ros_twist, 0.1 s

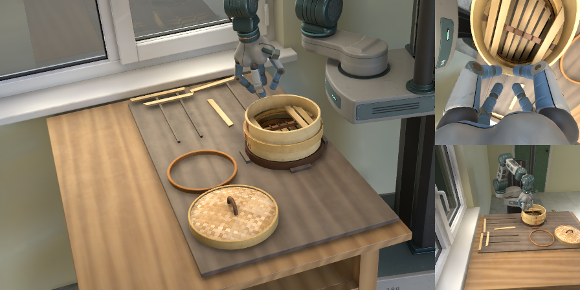R 393 129 177, -18 -7 -98, 96 -22 -17, 37, tips 0 -28 157, 28 0 157, 0 28 157, -27 0 158. Base. Camera 622 1754 1045, -4 -84 -54, -99 11 -8

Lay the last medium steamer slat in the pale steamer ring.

twist: {linear: {x: 0.209, y: -0.218, z: 0.001}, angular: {x: 0.14, y: -0.10, z: 0.94}}
gripper: {position: 0.037}
thumb: {thumb_x: 0.000, thumb_y: 0.000, thumb_z: 0.000}
index: {index_x: 0.000, index_y: 0.000, index_z: 0.000}
middle: {middle_x: 0.000, middle_y: 0.000, middle_z: 0.000}
ring: {ring_x: 0.000, ring_y: 0.000, ring_z: 0.000}
cmd_vel: {linear: {x: 0.000, y: 0.000}, angular: {z: 0.00}}
